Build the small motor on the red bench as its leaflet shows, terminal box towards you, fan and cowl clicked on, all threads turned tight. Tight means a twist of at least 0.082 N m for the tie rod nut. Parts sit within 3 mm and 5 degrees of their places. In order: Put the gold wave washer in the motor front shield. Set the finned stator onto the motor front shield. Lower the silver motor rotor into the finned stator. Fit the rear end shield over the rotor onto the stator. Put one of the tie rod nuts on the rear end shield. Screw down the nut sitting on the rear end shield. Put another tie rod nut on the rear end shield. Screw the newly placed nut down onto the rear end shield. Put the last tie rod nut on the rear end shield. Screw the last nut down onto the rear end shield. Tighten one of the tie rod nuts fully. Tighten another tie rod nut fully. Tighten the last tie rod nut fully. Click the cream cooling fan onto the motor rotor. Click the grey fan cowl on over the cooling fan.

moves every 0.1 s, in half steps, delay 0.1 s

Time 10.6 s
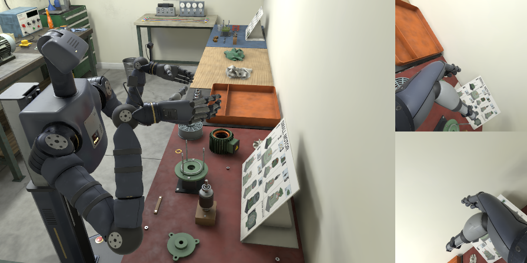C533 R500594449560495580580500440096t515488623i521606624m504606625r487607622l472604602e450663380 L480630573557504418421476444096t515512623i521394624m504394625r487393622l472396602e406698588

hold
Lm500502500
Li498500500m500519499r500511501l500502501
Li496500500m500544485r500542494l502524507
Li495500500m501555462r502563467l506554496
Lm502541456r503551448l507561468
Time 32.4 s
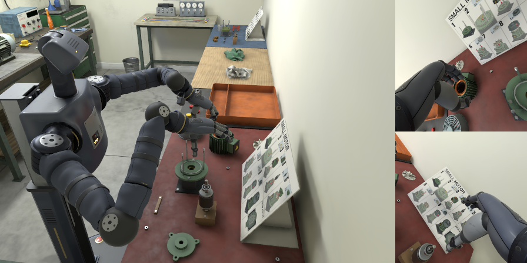C533 R509640451534594506588466534096t515488623i521606624m504606625r487607622l472604602e451645373 L505661525502599513401503489048t515483624i521421626m504419625r487420622l472418609e457637591

L518504544488442498500e493448507
L516508544489442494500e493448505
L515516541491440494500e496454501
L517518540491440492500e496452499
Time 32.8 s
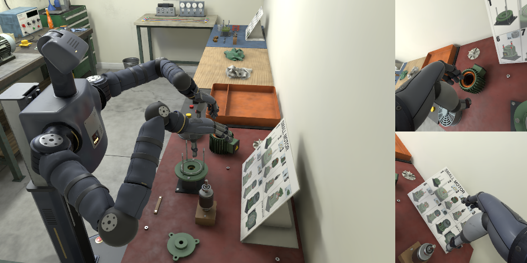C533 R509640451534594506588466534096t515488623i521606624m504606625r487607622l472604602e450645373 L509663534501600505415504448049t515485624i521421626m504422625r487421622l472419609e456627593

L517524540492442490500e496458497
L516526542492442490500e499468494
L518530546492442488500e501476492
L519538550494442489500e503490493
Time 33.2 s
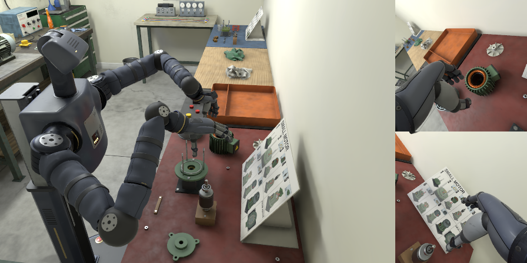C533 R509640451534594506588466534096t515488623i521606624m504606625r487607622l472604602e450644373 L513668543507600500445504416049t515485624i521421626m504422625r487421622l472419609e455618592

L522546555496442489500e507510493
L524552557498450489500
L522552557500460492500
L517544548499472494500
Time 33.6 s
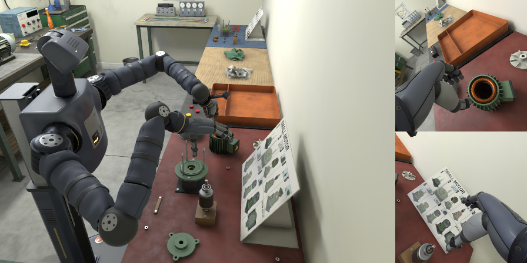C533 R509640451534594506588466534096t515488623i521606624m504606625r487607622l472604602e451644373 L518679555515599501482504402049t515485624i521421626m504422625r487421622l472419609e456620591

L514532535499482494500
L507518518501490496500
hold
L498500498500500500500
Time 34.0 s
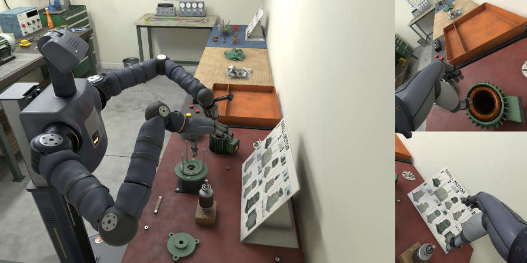C533 R509640451534594506588466534096t515488623i521606624m504606625r487607622l472604602e451644373 L520684562518598503494504400049t515485624i521421626m504422625r487421622l472419609e456624592

hold
L500498500
hold
L507500503493502505500
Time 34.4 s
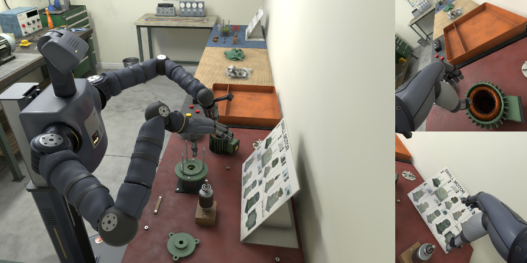C533 R509640451534594506588466534096t515488623i521606624m504606625r487607622l472604602e451644373 L520684561518598503494504400049t515485624i521421626m504422625r487421622l472419609e456624592

L523504508484504511500
L528514513470506519500
L524532513458508527500
L516548511463508525500e497522506
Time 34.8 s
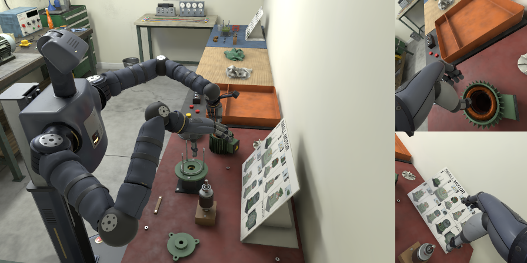C533 R509640451534594506588466534096t515488623i521606624m504606625r487607622l472604602e450644373 L524687563507599486491487401049t515485624i521421626m504422625r487421622l472419609e456625593

L507562505479504514500e502522498
L502560500
L498548498498500500500
L498536498
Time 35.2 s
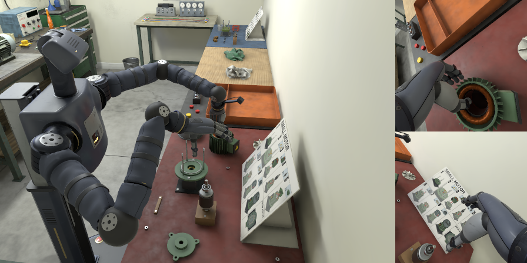C533 R509640451534594506588466534096t515488623i521606624m504606625r487607622l472604602e450644373 L525700563497596472490472404049t515485624i521421626m504422625r487421622l472419609e456632593

L500532502
L500530502
L500524500
L500516498
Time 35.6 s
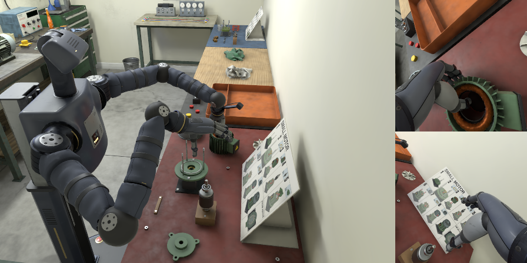C533 R509640451534594506588466534096t515488623i521606624m504606625r487607622l472604602e450644373 L525706563497596472491472404049t515485624i521421626m504422625r487421622l472419609e456634593

L500508500
hold
hold
hold
Lt500495500i500505500m500505500r500505500l500504500
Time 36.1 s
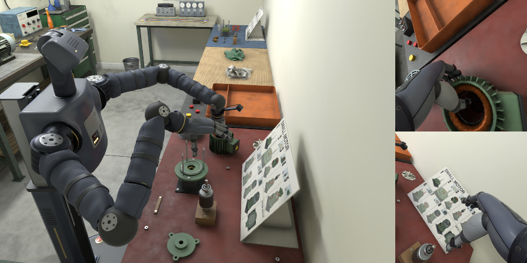C533 R509640451534594506588466534096t515488623i521606624m504606625r487607622l472604602e450644373 L525707563497596472490472404049t515485624i521421626m504422625r487421622l472419609e457635593

hold
Li500505500m500505500r500505500l500504500
Lt500496500i500506500m500505500r500505500l500505500
Li500506500m500505500r500505500
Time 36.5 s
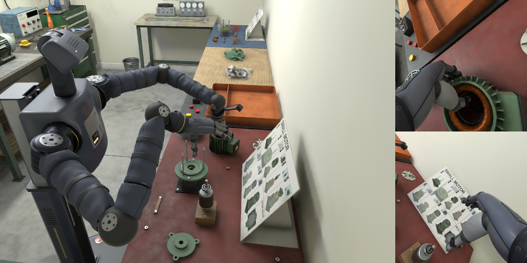C533 R509640451534594506588466534096t515488623i521606624m504606625r487607622l472604602e450644373 L525707563497596472490472404038t515480624i521427626m504428625r487427622l472424609e456635593

Lt500496500i500501500m500505500r500505500l500505500
Lt500496500m500505500r500505500l501505500
Lt500496500m500501500r500505500l501505500
Lt500496500r500505500l500505500
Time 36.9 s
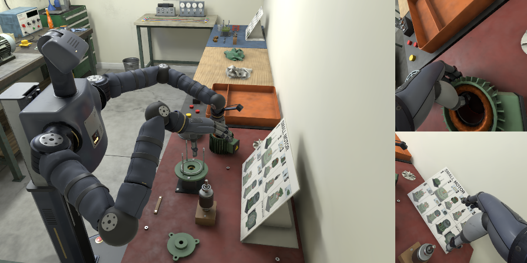C533 R509640451534594506588466534096t515488623i521606624m504606625r487607622l472604602e450644373 L525707563497596472491472404032t515476624i521428626m504432626r487433622l472430609e456635593

Lt500491498i500507499m500504499l500504500
Lt503470489i499519495m500511496
Lt506453475i499530489m500518493
Lt507449469i499532487m501519492
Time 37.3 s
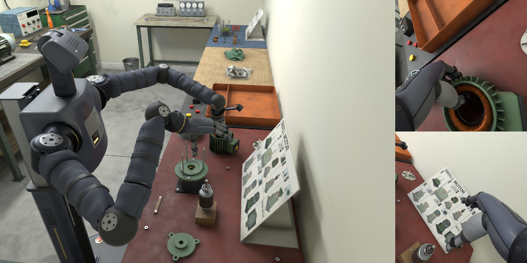C533 R509640451534594506588466534096t515488623i521606624m504606625r487607622l472604602e450644373 L525707563497596472490472404027t516473624i521429626m504432625r487437622l472434609e456635593

Lt506454475i499530489r500501500l500502500
Lt504458478i499528490m501518493
Lt505454474i500531488m501520492
Lt504458478i502527490m501518493
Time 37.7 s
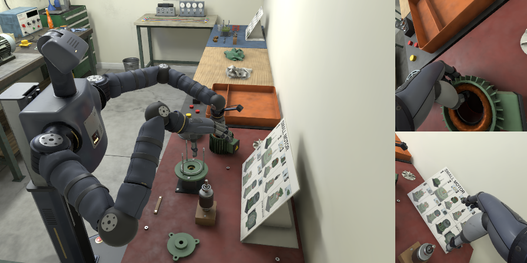C533 R509640451534594506588466534096t515488623i521606624m504606625r487607622l472604602e450644373 L525707563497596473490473404026t516471624i518430625m504431626r487438622l472436609e457635592

L500490500t505456477i502529490m501519493
L500476500t504456476
L500460500t505452471i500532487m501521491
L500448500t504451469i497534486
L498450498t506450468i494532487m500521492
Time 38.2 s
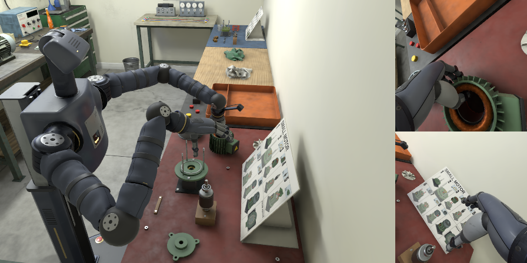C533 R509641451534594506588466534096t515488623i521606624m504606625r487607622l472604602e450644373 L525705563496597474491474404026t518471624i526430626m505431626r487438622l472436609e457634592

Lt508450468m499522491r501509497
hold
L500478502
L498476502
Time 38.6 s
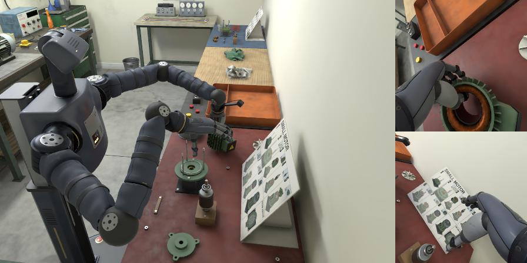C533 R509640451534594506588466534096t515488623i521606624m504606625r487607622l472604602e450644373 L525701563497597475491474404025t515471624i529432625m503430626r487437622l472436609e457632593

Le497492504
hold
L496486497492500499500
hold
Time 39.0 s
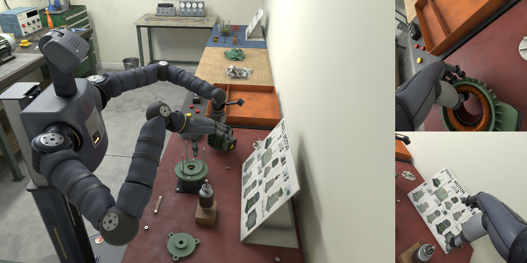C533 R509640451534594506588466534096t515488623i521606624m504606625r487607622l472604602e450644373 L525699563497597475491475404025t516471624i529432625m503431626r487437622l472436609e456632593

L498486502492500500500
L496486501492500500500
L496486499492500499500
hold
